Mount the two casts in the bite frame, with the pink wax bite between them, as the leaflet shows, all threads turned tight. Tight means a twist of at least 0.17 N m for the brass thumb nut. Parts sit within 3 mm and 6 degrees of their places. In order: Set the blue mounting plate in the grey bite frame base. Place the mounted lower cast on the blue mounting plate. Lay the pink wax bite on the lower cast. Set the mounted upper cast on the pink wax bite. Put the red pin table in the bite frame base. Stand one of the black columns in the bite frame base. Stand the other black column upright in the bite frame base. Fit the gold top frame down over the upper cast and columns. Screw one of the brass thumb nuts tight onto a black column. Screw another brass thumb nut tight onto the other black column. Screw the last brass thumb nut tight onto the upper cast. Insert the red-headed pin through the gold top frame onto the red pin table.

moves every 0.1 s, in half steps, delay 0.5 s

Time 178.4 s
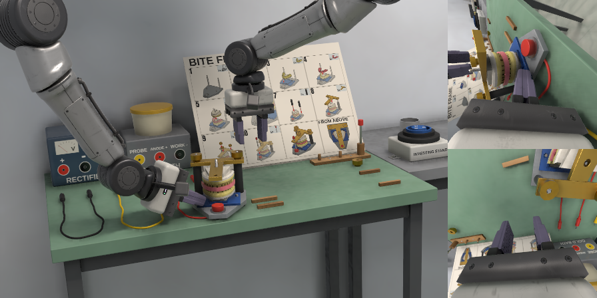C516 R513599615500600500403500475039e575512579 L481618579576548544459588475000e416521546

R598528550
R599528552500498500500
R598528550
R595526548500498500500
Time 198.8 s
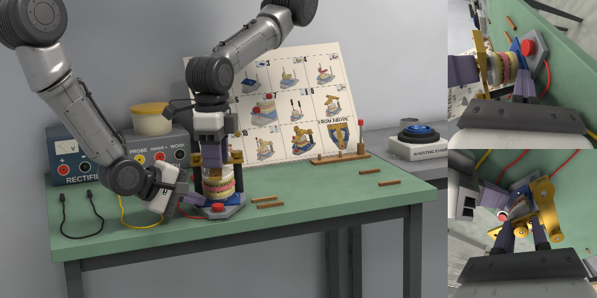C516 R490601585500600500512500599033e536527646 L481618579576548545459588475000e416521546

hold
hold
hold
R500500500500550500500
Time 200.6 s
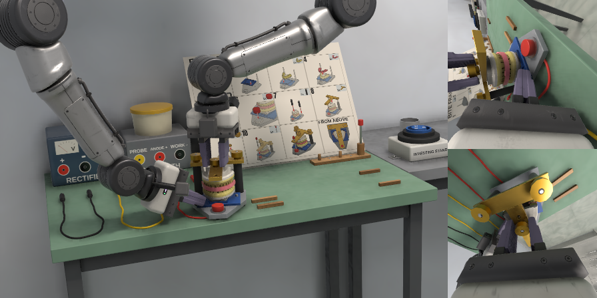C516 R489601585500600500591500459024e562527610 L481618579576548545459588475000e416521546

R503500498499622498500
R503500498500622500500
R503500498500622500500
R503500498500620500500e470462427
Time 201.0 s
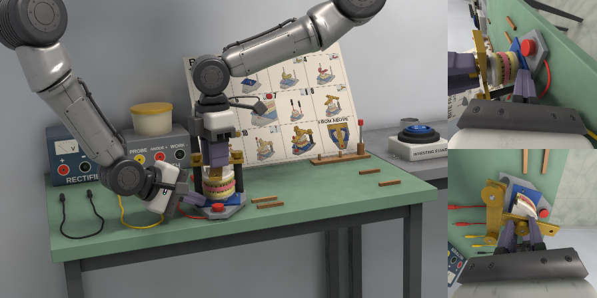C516 R489601585500600500525500403024e564522593 L481618579576548545459588475000e416521546

R502500499499620498500
R502500499500622500500
R502500499500622500500
R502500499500622500500e444458443
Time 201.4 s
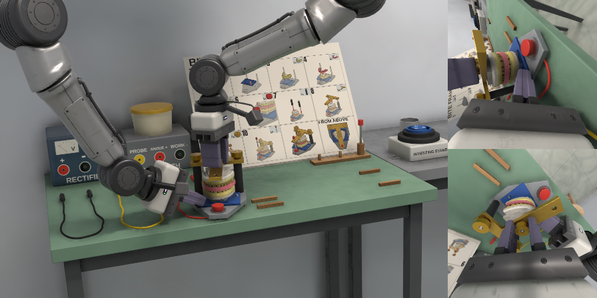C516 R489601585500600500441500420024e560515575 L481618579576548545459588475000e416521546

R502500499500622500510e462472464
R502500499500620500509e483488484
R502500499500612500500e494494494
R502500499500572500500
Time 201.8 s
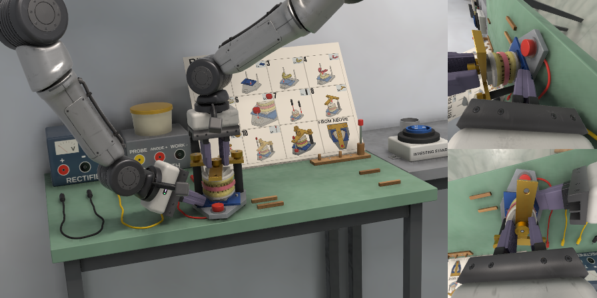C516 R490601585500600500400500495024e550506560 L481618579576548545459588475000e417520547

R502500499500528500500e499498498
hold
hold
hold
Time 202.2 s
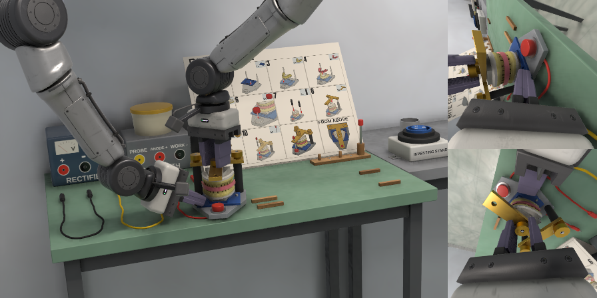C516 R490601585500600500431500573024e545502556 L481618579576548545459588475000e416521546

hold
R498500501500450500500
R498500501500402500500
R501500502500382500500e563546565
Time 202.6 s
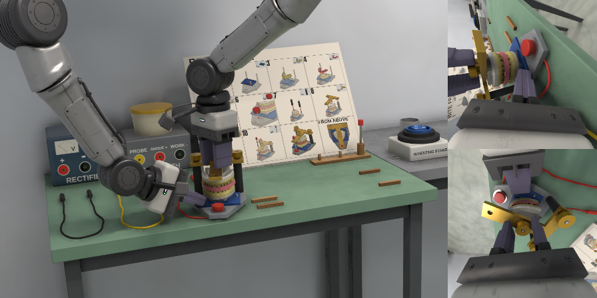C516 R490601585500600500441500581033e545502555 L481618579576548545459588475000e416521546

R502500499500380500500
R503502501500380500500
R502502499497380499500e539542577
R500502500497380499500
R501500502500380500500
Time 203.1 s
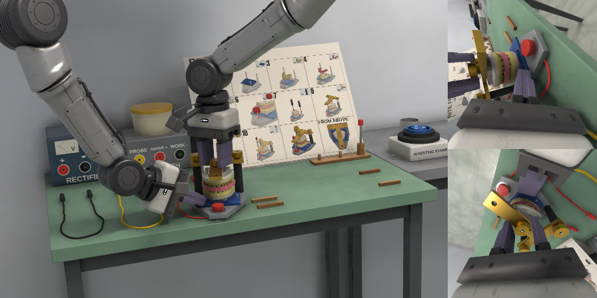C516 R489601585500600500407500536033e553508563 L481618579576548545459588475000e416520546

R500500500500382500500e517532583
R500500500500382500500
R501502502498382501500
R500500500497380499500
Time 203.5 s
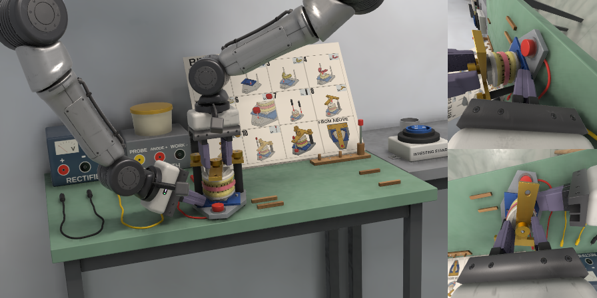C516 R490601585500600500413500451033e562517579 L481618579576548545459588475000e416521546

R498500501499380498500
R499500498500380500500e482518583
R502500499500382500500
R501500502500382500500
